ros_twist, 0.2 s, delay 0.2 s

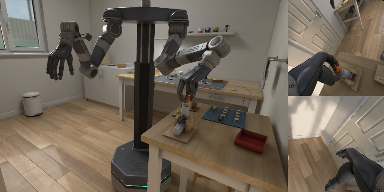R 473 -339 212, 0 0 -100, 100 0 0, 96, tips 15 -12 123, 21 106 124, 4 106 125, -13 107 122, -28 104 102. L 539 203 144, 0 0 -100, -38 93 0, 19, tips 15 -32 124, 23 -67 125, 5 -66 125, -9 -40 59, -21 -40 53. Base. Camera 1178 45 335, -96 -3 -28, -4 100 3

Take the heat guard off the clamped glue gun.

right_twist: {linear: {x: 0.000, y: 0.001, z: 0.001}, angular: {x: 0.00, y: 0.00, z: 0.00}}
right_gripper: {position: 0.096}
right_thumb: {thumb_x: 0.000, thumb_y: 0.000, thumb_z: 0.000}
right_index: {index_x: 0.000, index_y: 0.000, index_z: 0.000}
right_middle: {middle_x: 0.000, middle_y: 0.000, middle_z: 0.000}
right_ring: {ring_x: 0.000, ring_y: 0.000, ring_z: 0.000}
right_little: {little_x: 0.000, little_y: 0.000, little_z: 0.000}
left_twist: {linear: {x: 0.000, y: 0.000, z: 0.035}, angular: {x: -0.03, y: -0.02, z: 0.18}}
left_gripper: {position: 0.004}
left_thumb: {thumb_x: 0.003, thumb_y: -0.025, thumb_z: -0.015}
left_index: {index_x: -0.002, index_y: 0.008, index_z: -0.003}
left_middle: {middle_x: 0.000, middle_y: 0.013, middle_z: -0.005}
left_ring: {ring_x: 0.000, ring_y: 0.000, ring_z: 0.000}
left_little: {little_x: 0.000, little_y: 0.000, little_z: 0.000}
cmd_vel: {linear: {x: 0.000, y: 0.000}, angular: {z: 0.00}}
